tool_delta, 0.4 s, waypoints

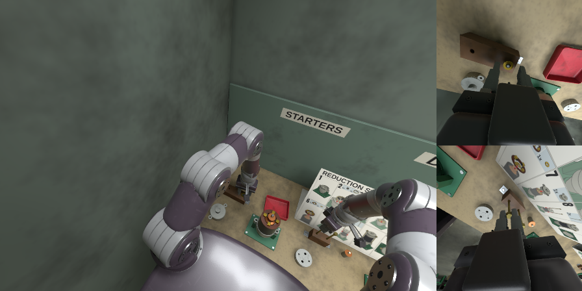R 447 787 227, 0 100 1, 90 -1 45, 12. L 133 850 414, -1 100 -1, 94 0 -34, 40. Base. Camera 930, 0 75 66, 100 0 0

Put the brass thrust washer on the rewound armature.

R500500500500500500488 L501498515499501479500 B500500500
